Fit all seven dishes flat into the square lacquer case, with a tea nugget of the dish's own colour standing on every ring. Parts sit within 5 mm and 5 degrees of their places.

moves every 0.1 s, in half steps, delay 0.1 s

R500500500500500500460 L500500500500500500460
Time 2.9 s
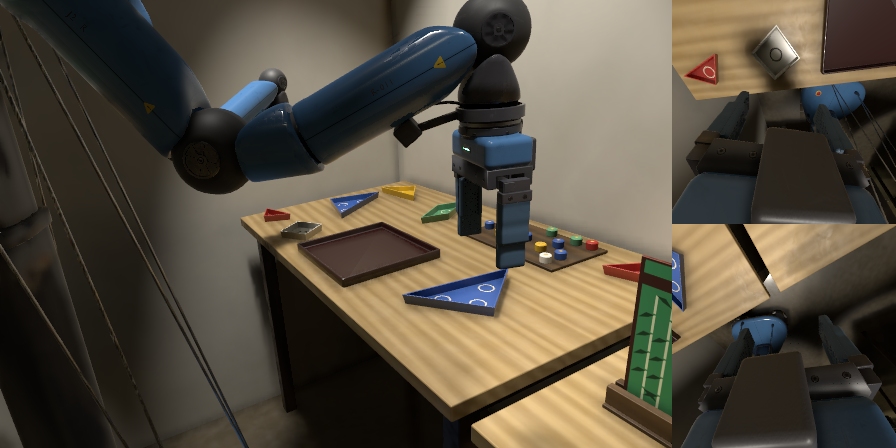C519 R538557379500600500515500401094e463523387 L456571577500600500515500401094e409536518

R492496506500500496460 L503500494500494500460
R482492517499500489460 L509500484499484498460
R464490530500500482500 L517504468499468498500
R446488543500500479500 L526506455496454497500
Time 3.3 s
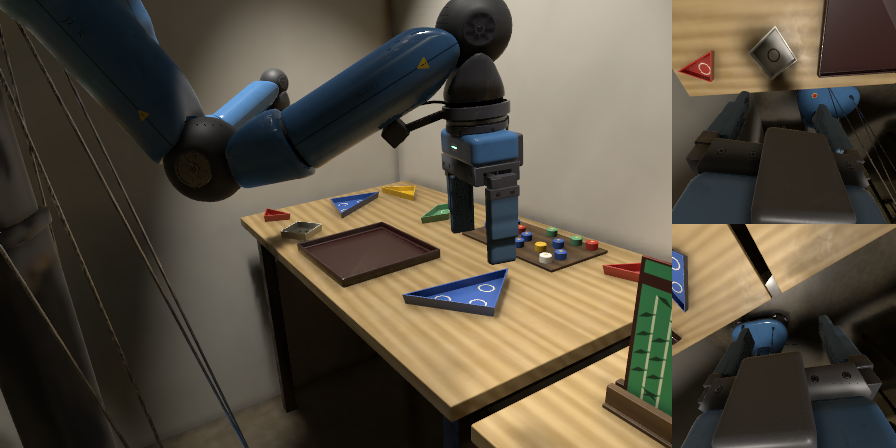C519 R536556382506600499515499401094e459525388 L458571575501600500523500403094e409537517

R436506550 L533508444494444497500
R435534548501500502500 L539510436494436497500
R448568539501500515500 L544516434494432497460
R463596524501500522460 L546520433494430497460
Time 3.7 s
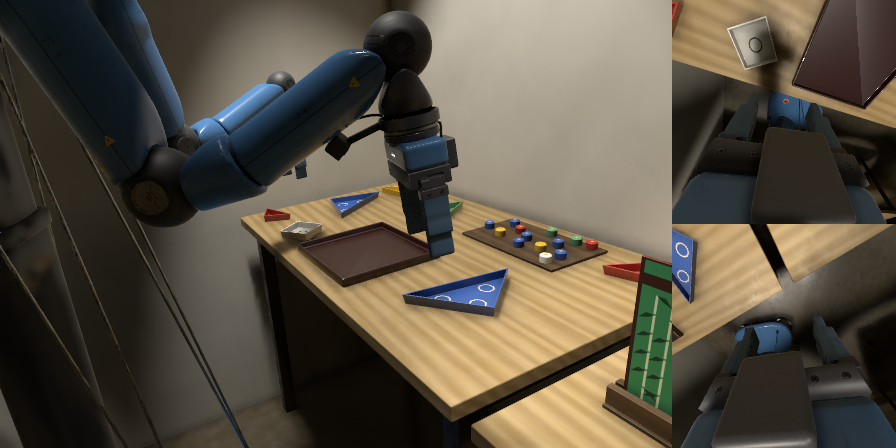C519 R522560392511599500514498401072e444533392 L466573562503600497563496422062e408538512

R476598515501500520460 L546524433495428496468
R482582512500500509472 L544526434497428495500
R485554510 L538524439496436493500
R488528507 L528522451497448495500
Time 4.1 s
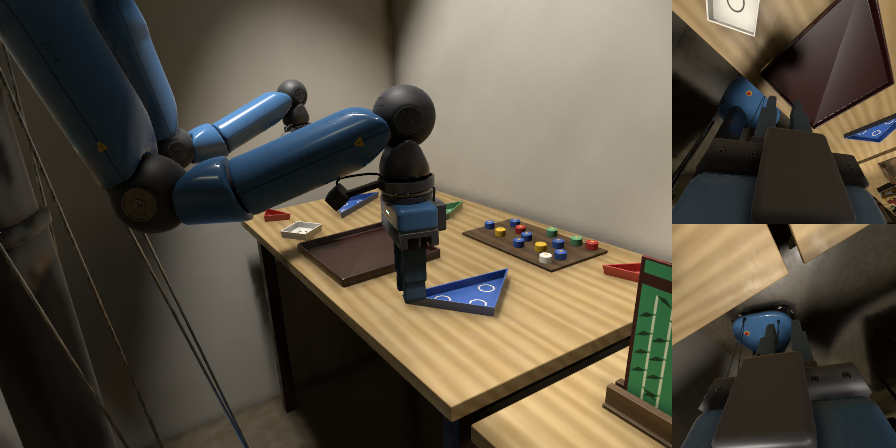C519 R517580395500600500515500401022e439535393 L476579547508600497593492465022e406538507

R493510504 L519516467498464496500
L513510482500478496500
L507504492499490498500
hold
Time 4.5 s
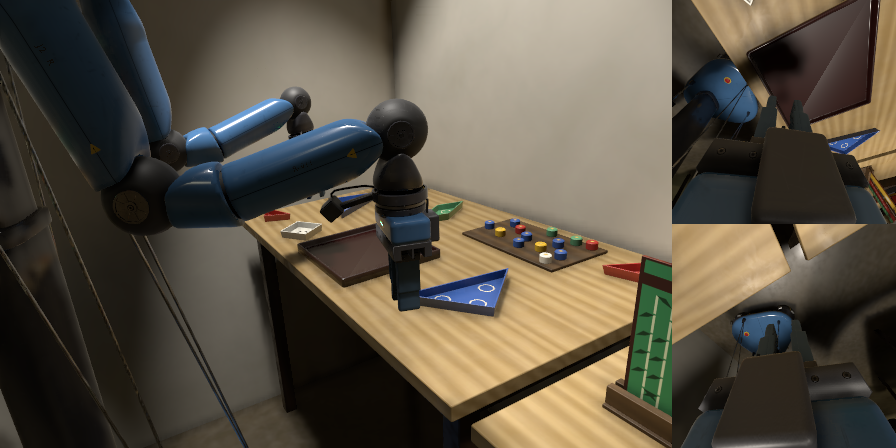C519 R516582396500600500515500401022e437536393 L479582541511599499599489489022e404539504

L502500499500500500500
hold
L498498501
hold
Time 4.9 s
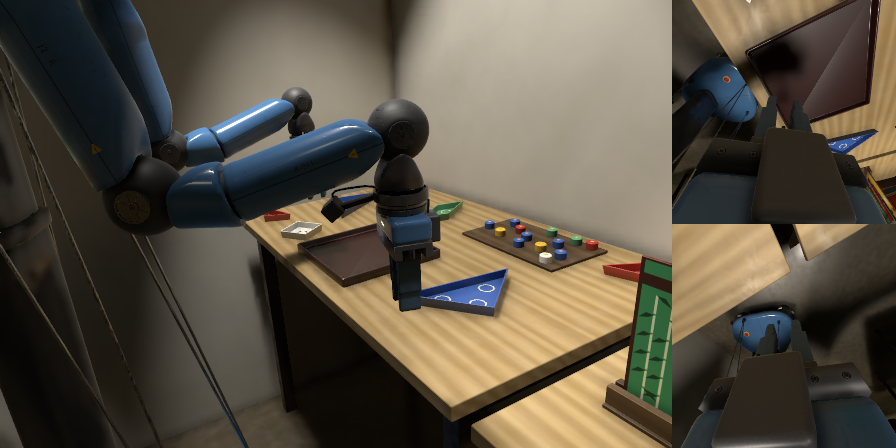C519 R516582396500600500515500401022e437536393 L480582541511599499599489489022e404539504

hold
L498498501
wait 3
B501501501
B505504503
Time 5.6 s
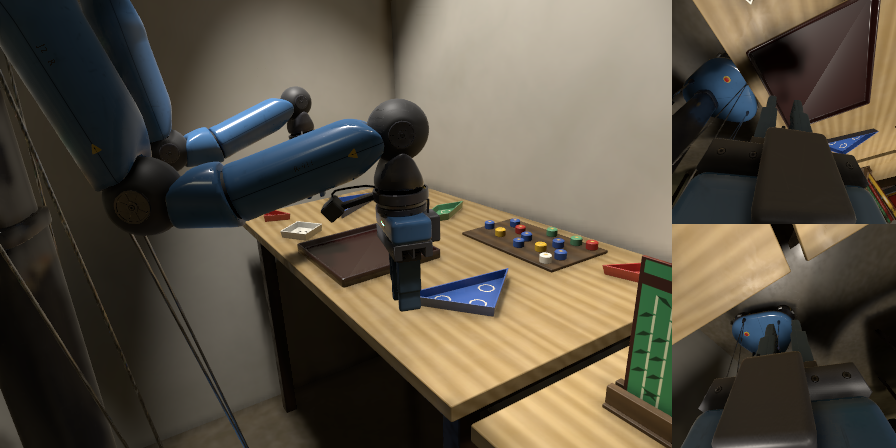C519 R516582396500600500515500401022e437536393 L479582541511599499599489489022e404539504

L501500502 B509509507
B514514510
B519518513
B523521516
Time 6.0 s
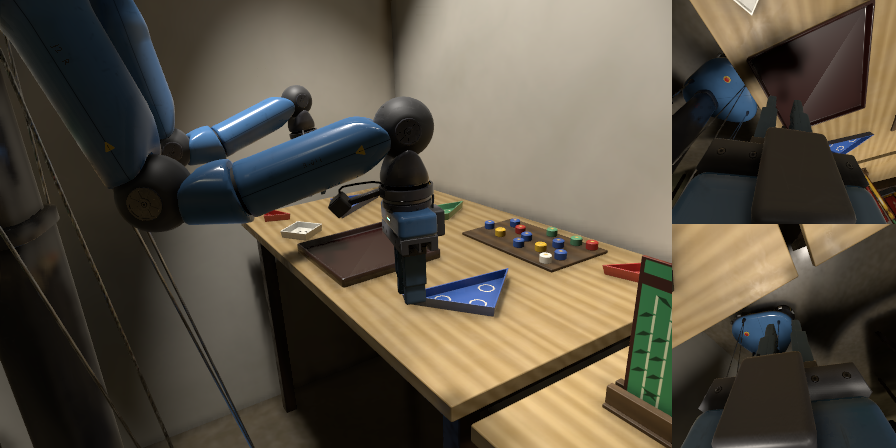C519 R519582402500600500516500401022e441536398 L480581546511599499599489491022e406539509

R503500505 B526525519
B528528521
B531530522
B533531524
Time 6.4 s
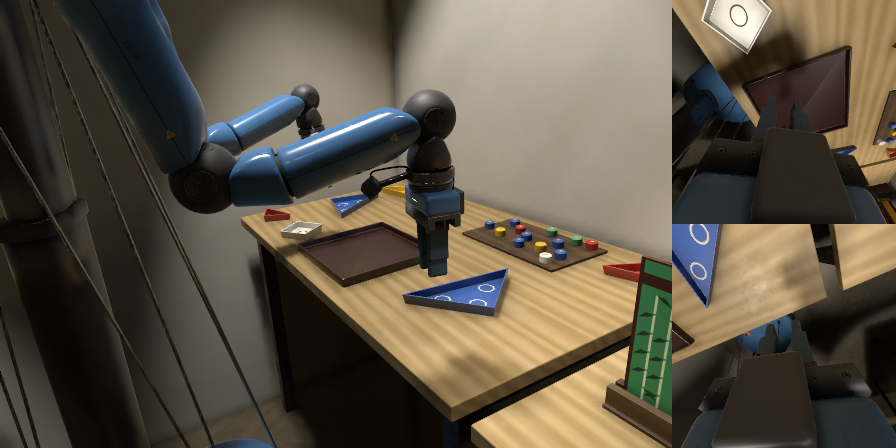C519 R531582423500600500522500402022e452536414 L484582565511599500599489497022e412539522

B534533525
B535535526
B536536526
B536535526
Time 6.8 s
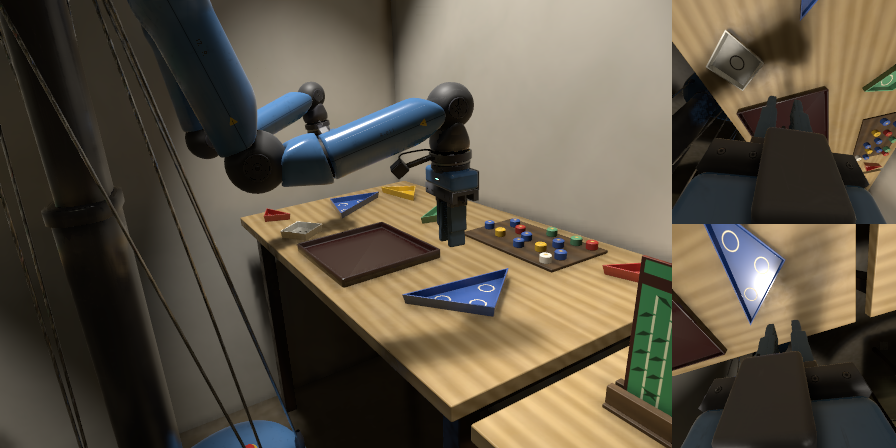C519 R545582451500600500529500404022e467536436 L487582589511599500599489504022e418539541

B535534526
B533532525
B531531523
B529528521
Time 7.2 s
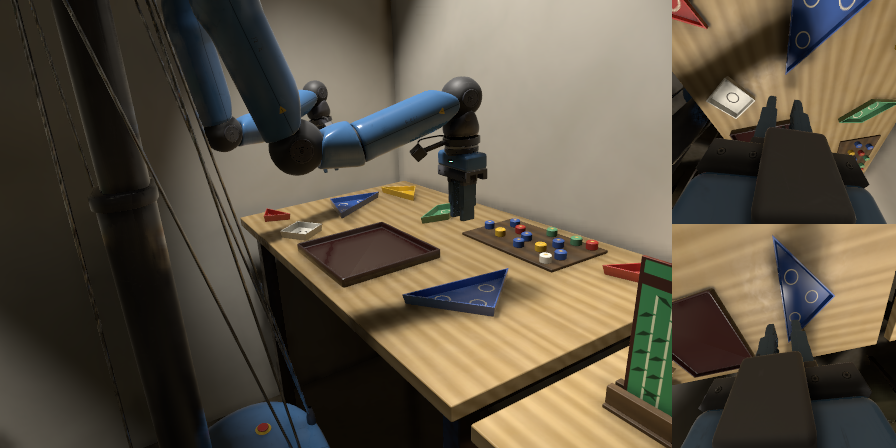C519 R556582482500600500537499407022e480536460 L488582614511599501599489512022e423539561

B527525519
B523522517
B519518514
B515514511
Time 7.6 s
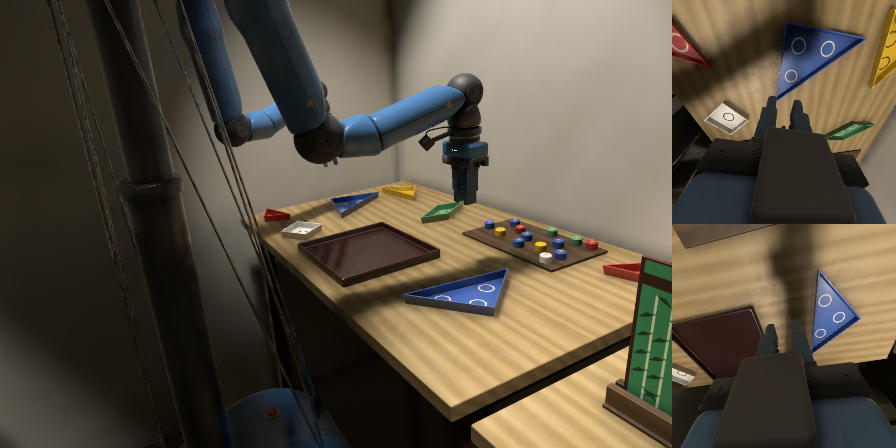C519 R564582505500600499542499409022e489536479 L487582634511599502598489518022e426539576

B511510508
B506506504
hold
hold
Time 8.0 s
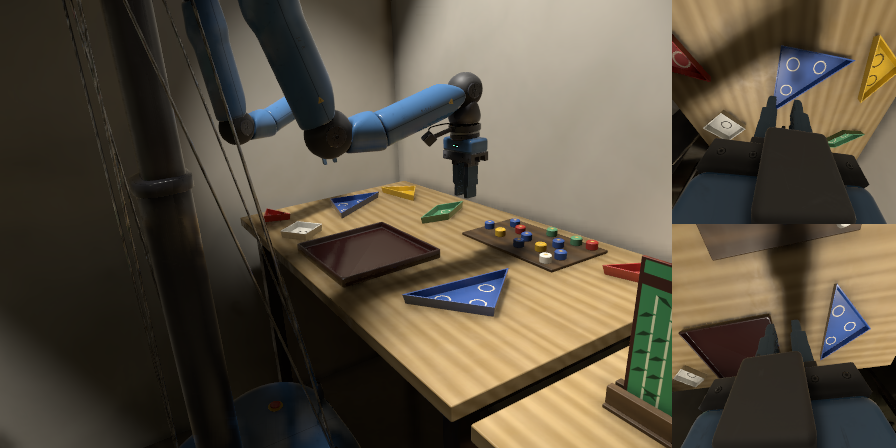C519 R566582515500600499545499410022e492536488 L487582642511599502597489520022e427539583

hold
hold
hold
hold
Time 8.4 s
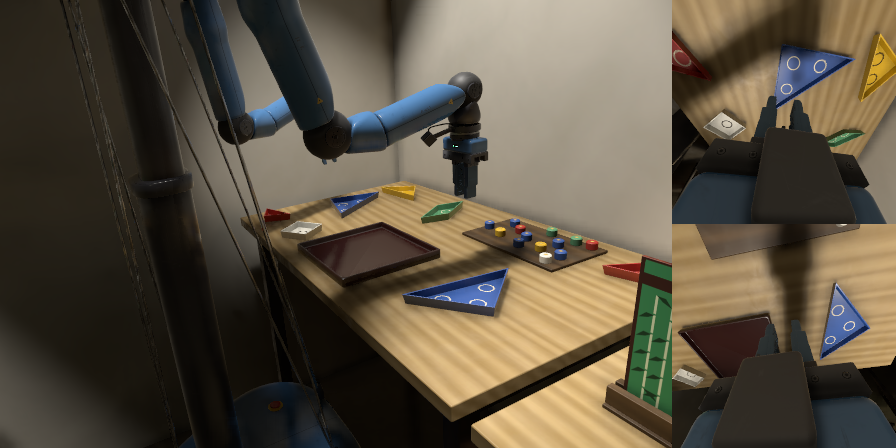C519 R566582514500600500545500410022e492536487 L487582641511599502597489520022e427539583

R501502502 L501502502
R500510500e500512500 L500510500e500512500
R499524498e500526500 L499524498e500526500
R499538498e500538500 L499538498e499538498
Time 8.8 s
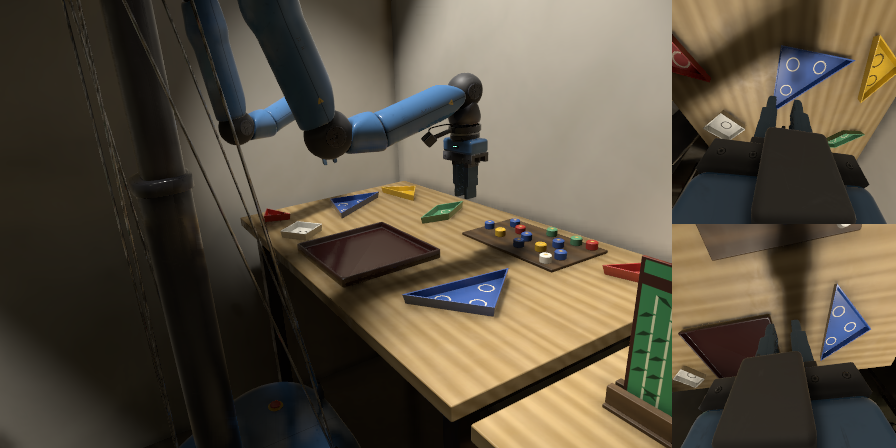C519 R566583515500600500545500410022e492536487 L487583642511599502597489520022e427540583

R500550500e497542499 L500548500e499542498
R500552500e497542499 L500552500e499542498
R500544500e500540500 L500546500e499540498
R500538500e500540500 L500538500e500540500
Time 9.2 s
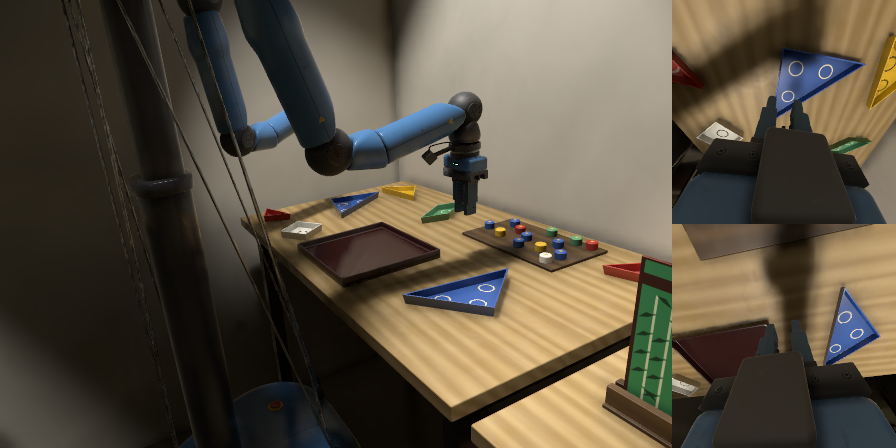C519 R566593515500600500545500410022e492545487 L487593641511599502597489520022e426548583

R500536500e500540500 L500536500e500540500
R500538500e500540500 L499538498e500540500
R500538500e500540500 L499538498e500540500
R500538500e500540500 L500538500e500540500
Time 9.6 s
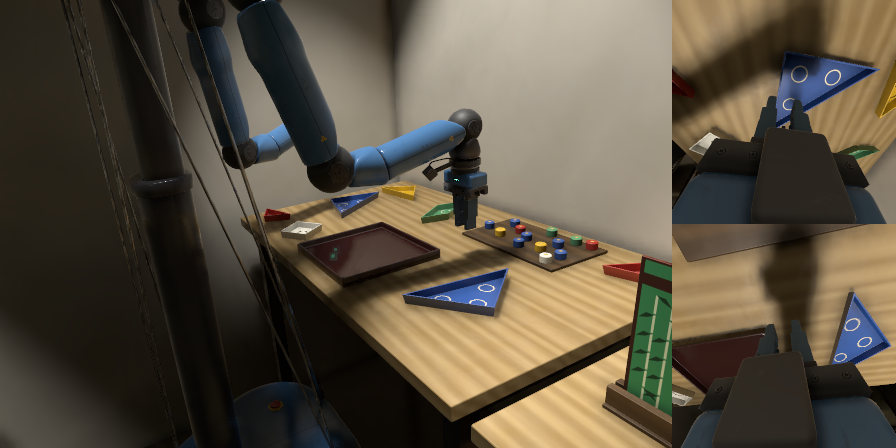C519 R566602515500600500545500410022e492554487 L487602641511599502597489520022e426557583

R500536500e500540500 L500538500e501540502
R500530500e500540500 L500530500e501540502
R500516500e501530502 L500516500e501530502
hold
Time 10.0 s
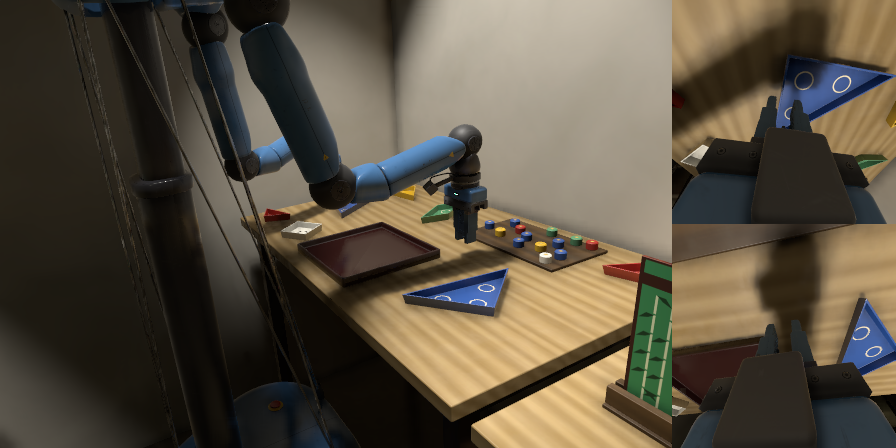C519 R566610515500600500545500410022e492563487 L487610641511599502597489520022e427566583

hold
hold
hold
L500518500
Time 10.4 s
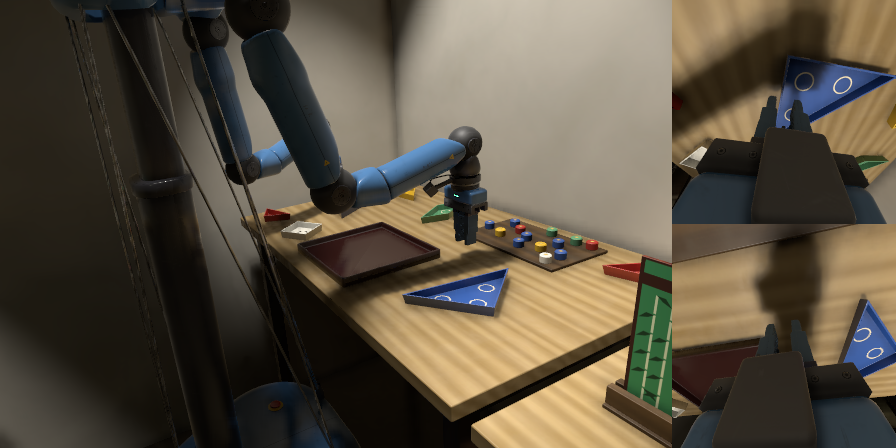C519 R566611515500600500545500410022e492564487 L487610641511599502597489520022e427568583

L500534500
L500538500
L500534500
L497524499
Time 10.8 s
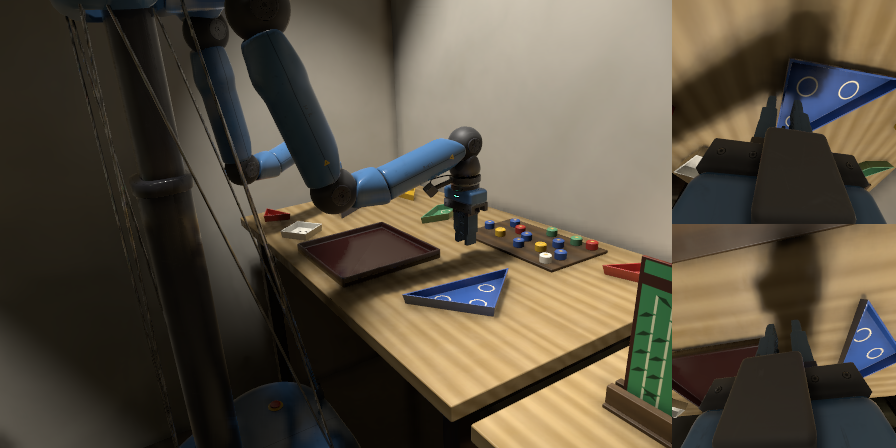C519 R566611515500600500545500410022e492564487 L487616641511599502597489520022e426568582

L497512499500500500478
L500504500
hold
hold
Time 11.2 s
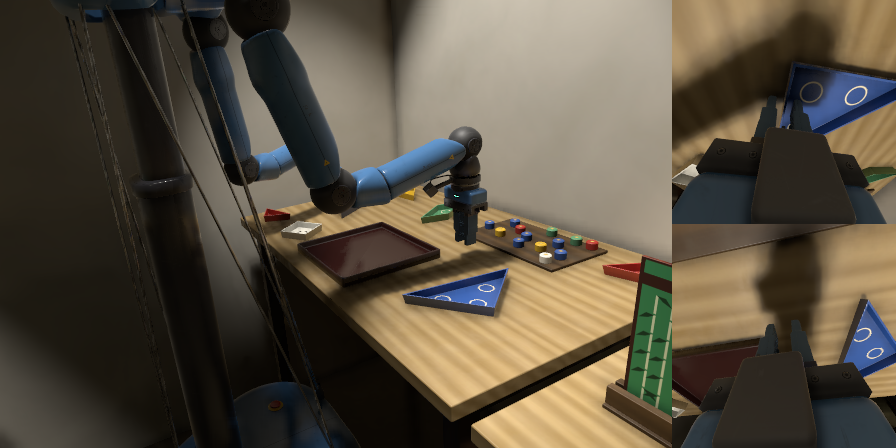C519 R566611515500600500545500410022e492564487 L487620641511599502597489520022e426568582

L500500500
hold
R498500496 L500496500
R500498482500494500500 L500478500
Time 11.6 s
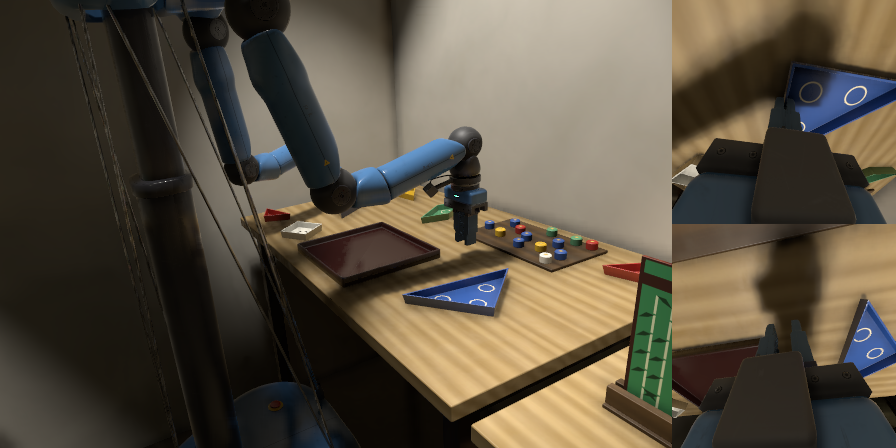C519 R566611515500600500545500410022e492564487 L487620641511599502597489520003e426568582

R502494461503486501500 L499458498
R503490433504476503500 L501450488501506497500
R504490410505468504500 L502452474501516497500
R506492392505464504500 L504466444500532500500
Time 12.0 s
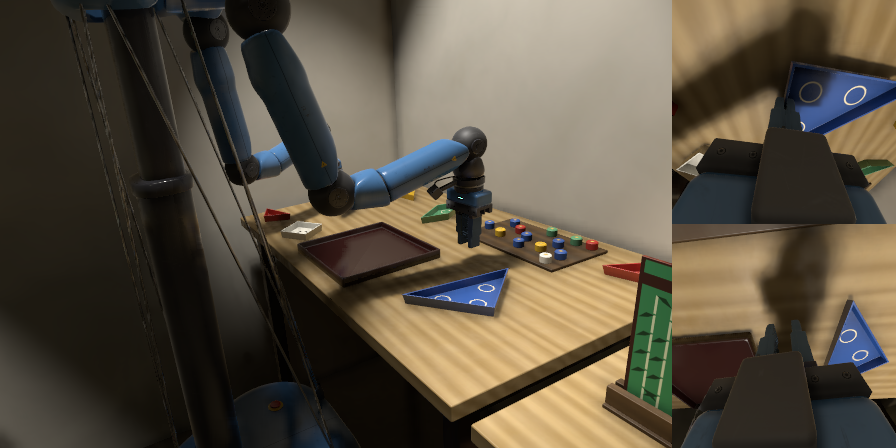C519 R567610506499600501554501416022e491565485 L487613640511599502598489519003e426568582

R505494382505460504500 L505484416500548500500
R505502377506456506500 L508492396500560500500
R504506380504458507500 L507492385499568498500
R504508396503464505500 L507492381499570498500
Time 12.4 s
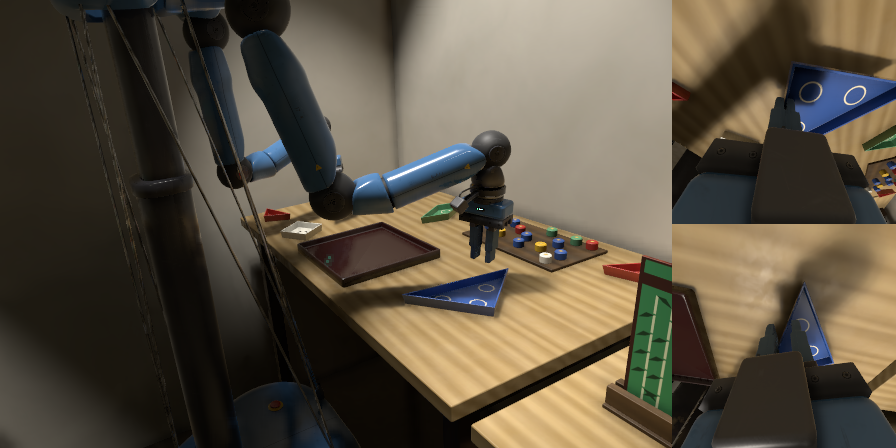C519 R568609481494600505576508436022e492565478 L488608624510599499598489485003e421568576

R502510418502470504500 L507494381499570498500
R503506446499480503500 L505496382497570499500
R501504472498490501500 L505498382497572499500
R501502488 L507500381497572499500
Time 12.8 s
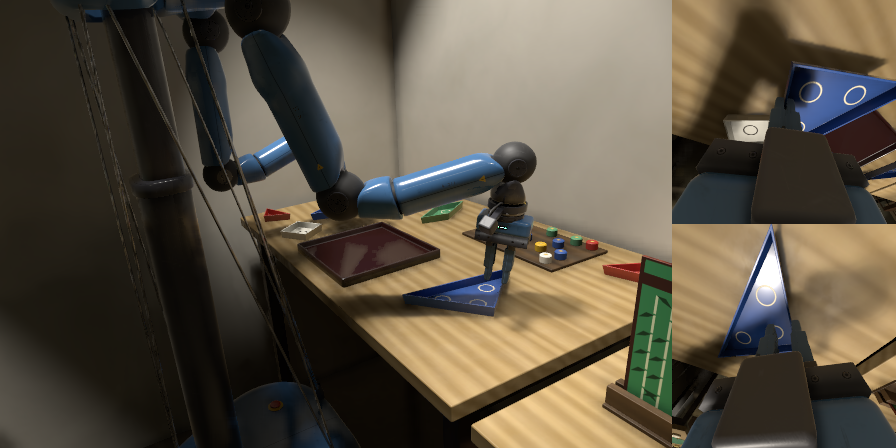C519 R568611463490599506588512454022e496563473 L489607597508599493577489437003e413568572

L507502381497570499500
L507502381497570499500
L507504381497570499500
L507506381497570499500
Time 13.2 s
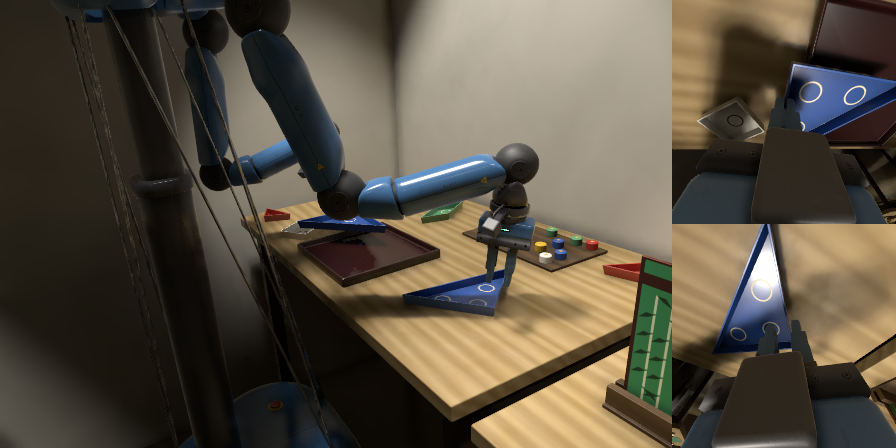C519 R568611462490599505589511455022e496563473 L491607572503599490533489406003e411568574

L505506386497570499500
L505504402498560501500
L504504423498546501500
L504502448497530499500
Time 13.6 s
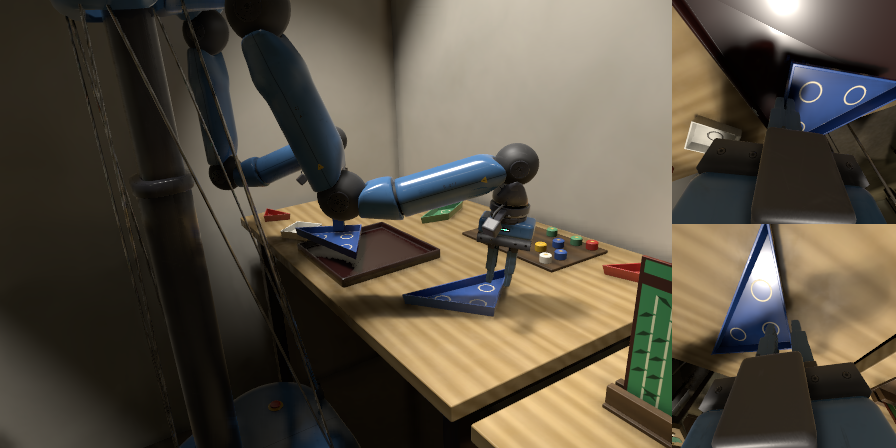C519 R568611462490599505589511455022e496563473 L492609548498599490483490402003e418568575

L503500471497516499500
L501500488
L501498497498502501500
hold
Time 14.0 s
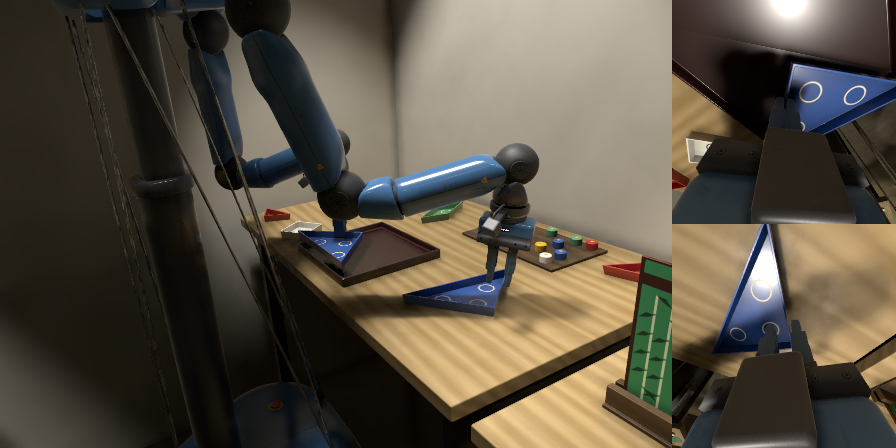C519 R568611462490599505589511455022e496563473 L492609540496599490469489406003e421568574

hold
hold
hold
L502500499
R499498498 L501500497
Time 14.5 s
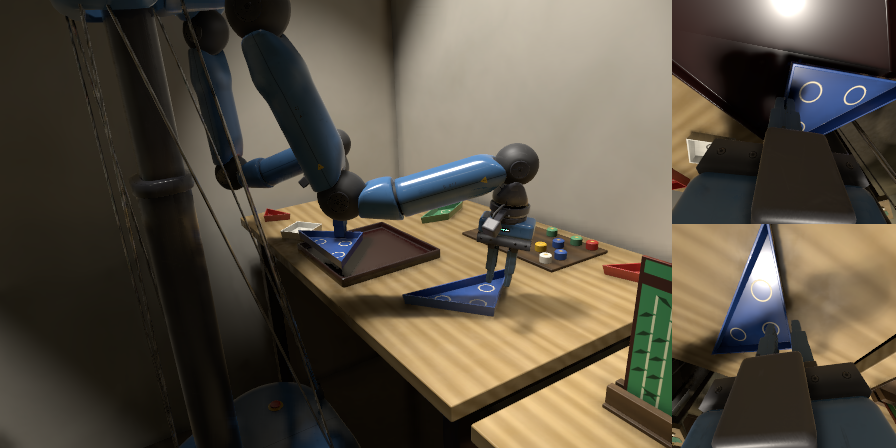C519 R568611462490599505589511455022e496563473 L492609540496599489468489406003e421568574

hold
hold
hold
R500510500 L500510500498500501500
R500522500 L501520502
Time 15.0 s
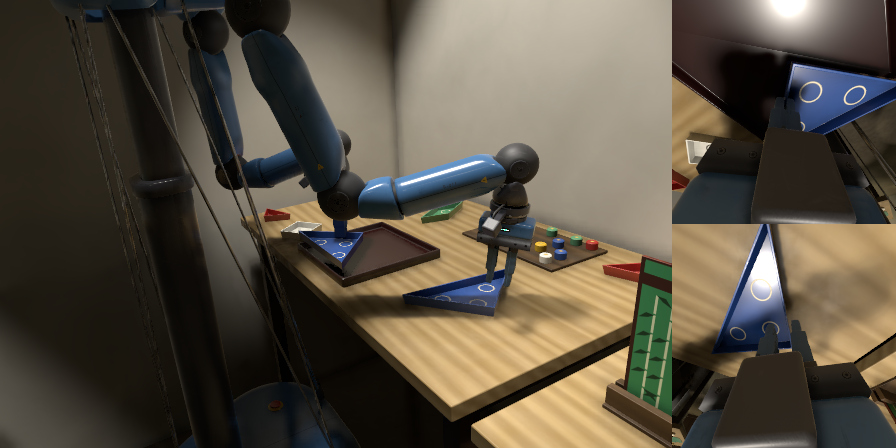C519 R568611461490599505589511455022e496563473 L492609540496599489468489406003e422568574

R500528500 L501526502497500499500
R500528500 L500524500
R500524500 L499522498498500501500
R500520500 L499516498
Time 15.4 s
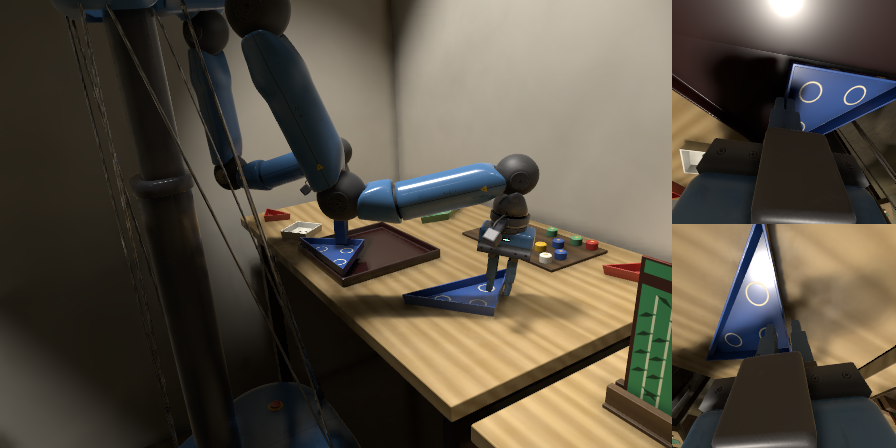C519 R569616461490599505589511455022e496564473 L493615540496599488468488406003e420568574

R500514500 L500510500
R500506500500500500478 L498506501500500500510
hold
hold
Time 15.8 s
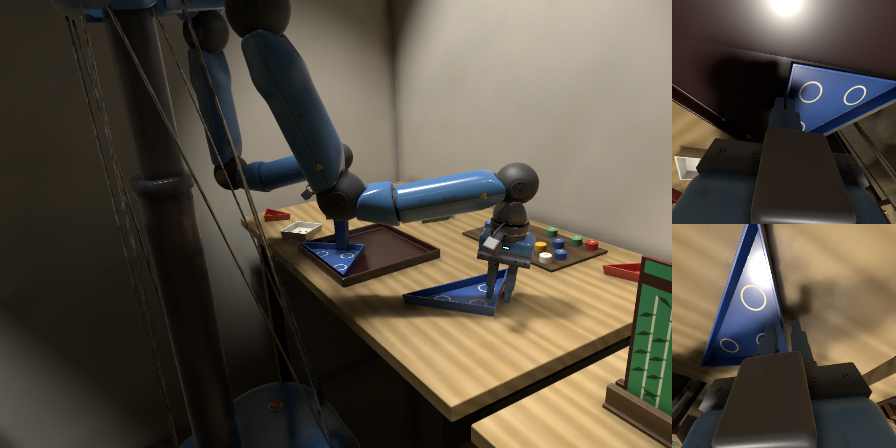C519 R569620461490599505589511455022e496564473 L493618540496599489468488406003e420568574

hold
hold
hold
R500496500 L500496500
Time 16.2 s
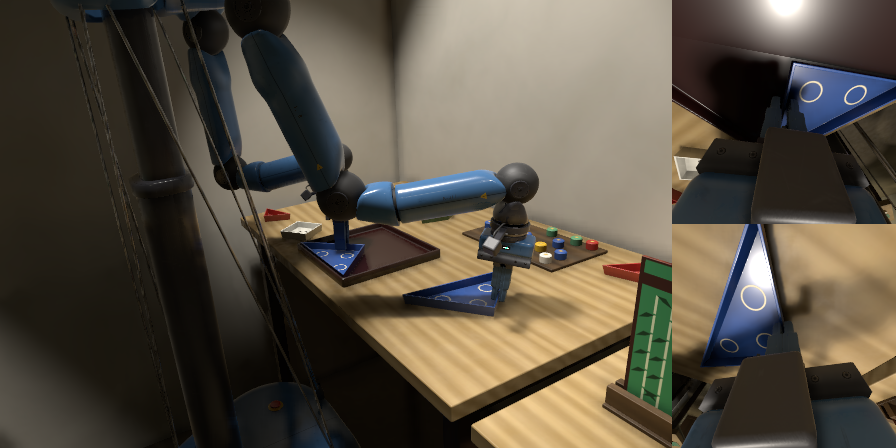C519 R569620461490599505589511455003e496564473 L492618540496599488468488406013e420568574

R500478500 L500480500
R498456501 L501464502
R492448511 L503464510500502500500
R484452525501498502500 L509472525502504499509
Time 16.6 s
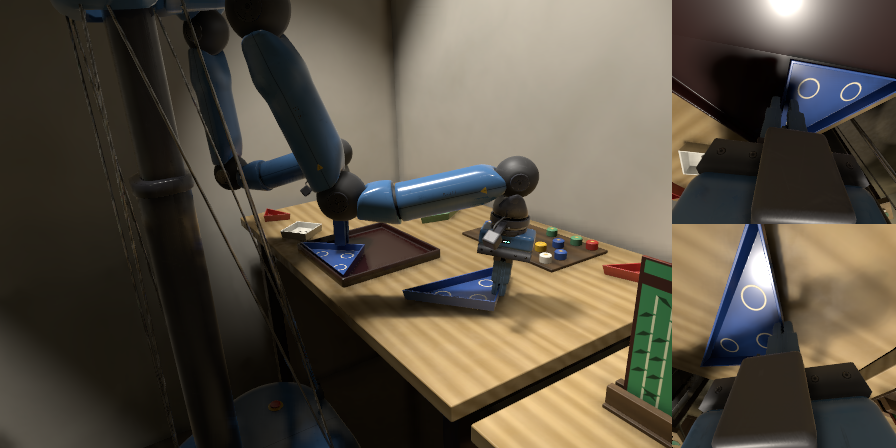C519 R569615461490599505589511455003e496564473 L493614540496599488468488406013e421568574

R467468549 L521482552504508498500
R453484573500496500500 L533490580504512498500
R442492592501496497500 L542494600506516499500
R436492602502496495500 L545494610505518497500
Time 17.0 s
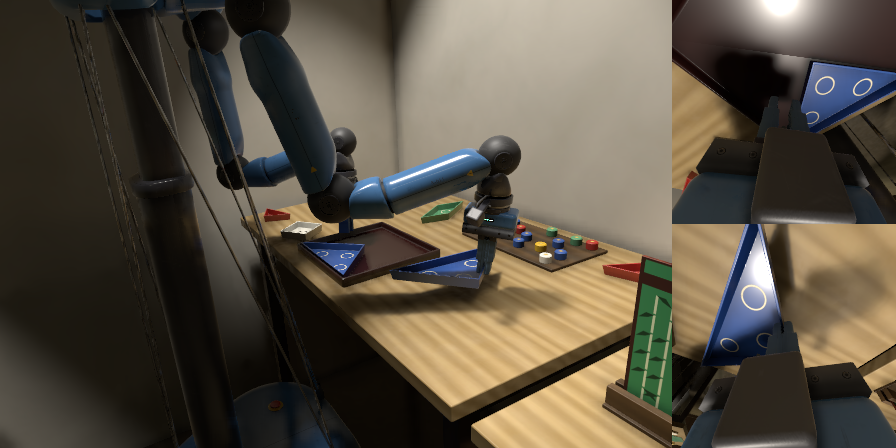C519 R562608471490599504590510457003e490566476 L497610551496599490463489408022e423568574

R433492604503494496500 L544494613505518497500
R433494604502494499500 L545496614507518496500
R433496604503496501500 L548496615509518495500
R434498605504496503500 L549498614507518496500
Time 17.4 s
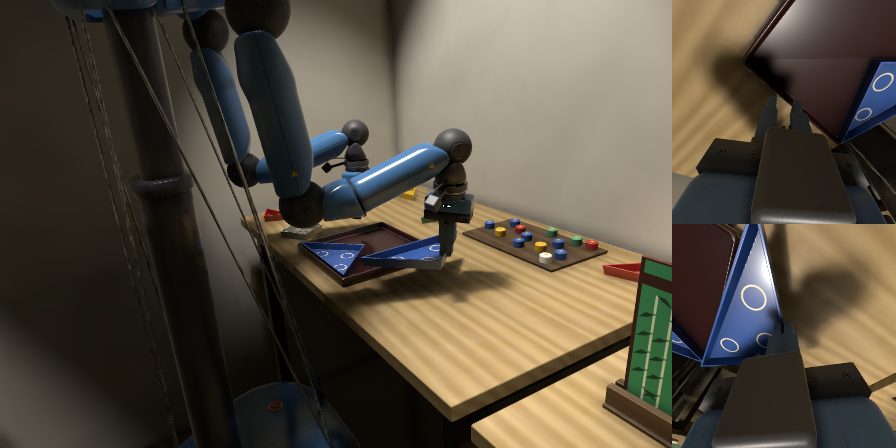C519 R548607494494600504591507460003e475568479 L507608575497600494450493413022e431568575

R434500605503494505500 L549498614507518496500
R432502606501494506500 L547500613507518496500
R431502605500496504500 L547500613507518496500
R431504605500496504500 L549500614506518494500
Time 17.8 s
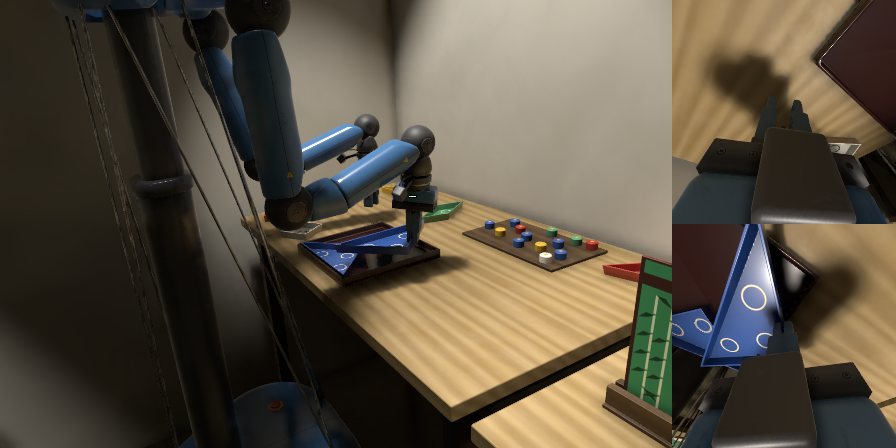C519 R533607517492600504593509464003e469568479 L517608600499600498439498421022e442565581

R434506605500494504500 L549502614506518494500
R436506605502494504500 L548504612506518494500
R443504589 L548504612506518494500
R456504571501498502500 L549504614506518494500
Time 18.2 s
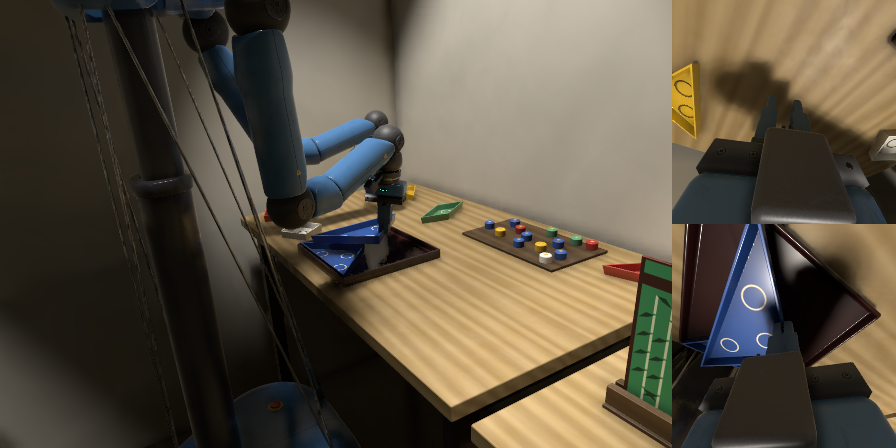C519 R518608539490599503594510467003e470568481 L528609625502600502429503430022e454560591

R473502546501498502500 L548506612506518494500
R485500526 L548506608505516493500
R495500512 L541504594505514493500
L533502575504512495500
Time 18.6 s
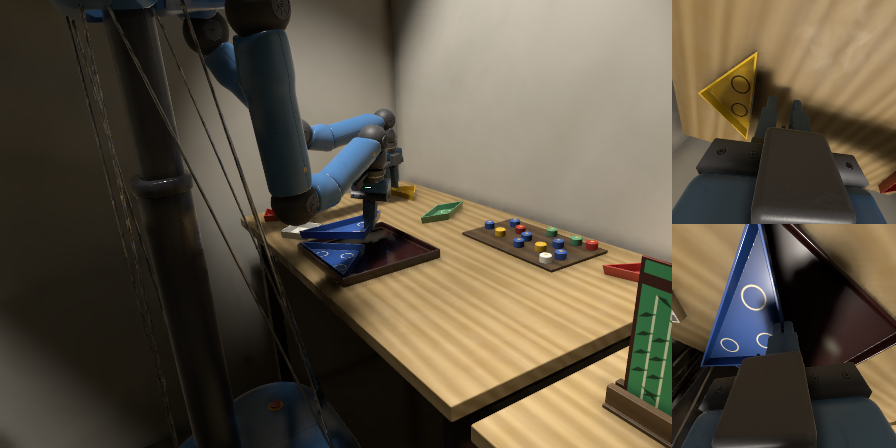C519 R511609550490599503594511468003e472568485 L538610649507600504420508440022e467549604

R500498500 L523502547504508498500
L513500525504504498500
L505500509
hold
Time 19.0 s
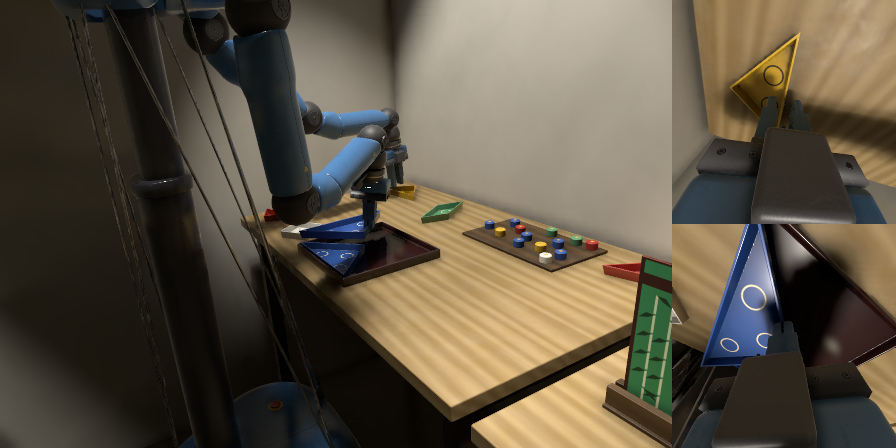C519 R511609551490599503594511468003e472568485 L543611661509599506417511445022e473540612

R499498498501500502500
hold
R500500500 L500502500
R500508500501500502500 L500510500
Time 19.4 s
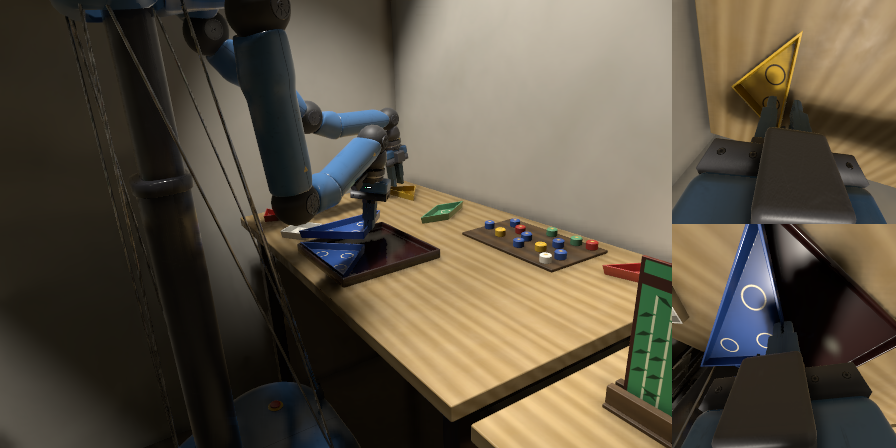C519 R511609550489599503594511468003e472568485 L543611661509599506417511445022e473540612

R498518501502498504500 L498520501
R498526501 L498526501
R500526500501500502500 L500528500499500498500
R500522500 L499524498
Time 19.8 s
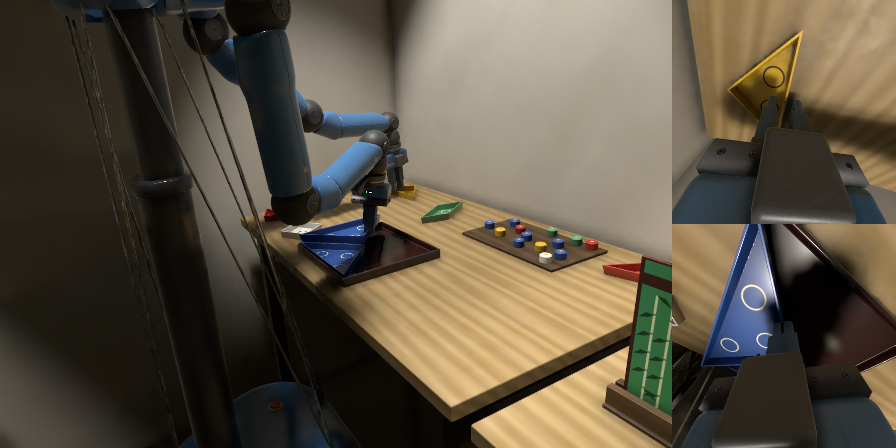C519 R511613551488599504594513469003e472568485 L543615662509599506417511445022e474539613

R500516500 L499518498
R499510498 L500512500
R499504498500500500510 L500506500500500500478
hold
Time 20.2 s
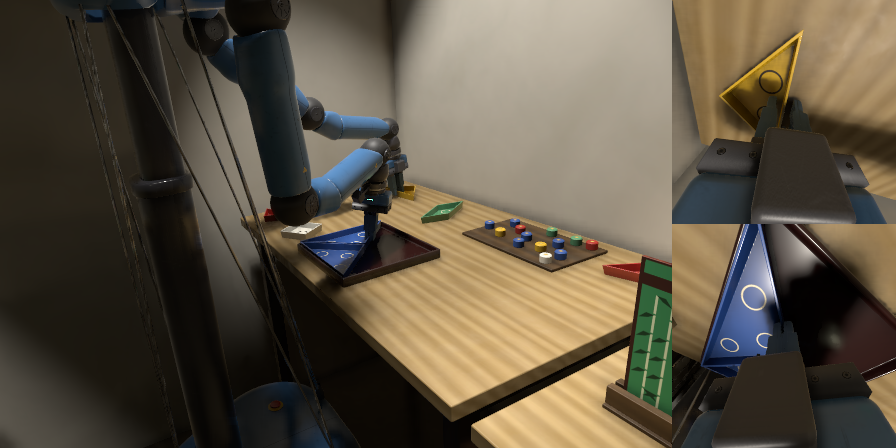C519 R511617551488599504594513469003e471568484 L543619662510599506417512445022e475537614

R498500501 L500500500
hold
R500500500
hold
